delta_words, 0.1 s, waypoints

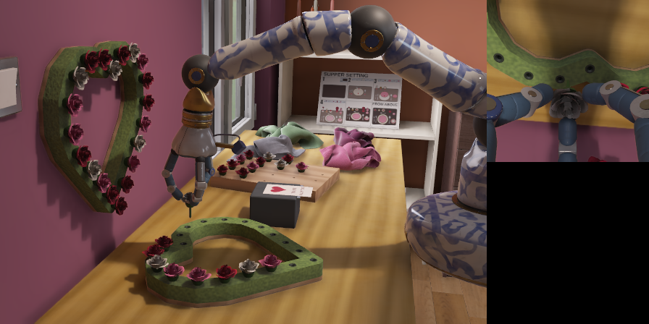R -104 396 1173, -9 100 2, -60 -4 -80, 31, tips 0 -24 146, 21 12 146, -20 11 146. Base. Camera 529, 0 27 96, 100 -1 0

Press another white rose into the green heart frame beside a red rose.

R left 8 down 10 near 20 ccw 2 close 15t500504499i494498498m505499498 B500500500
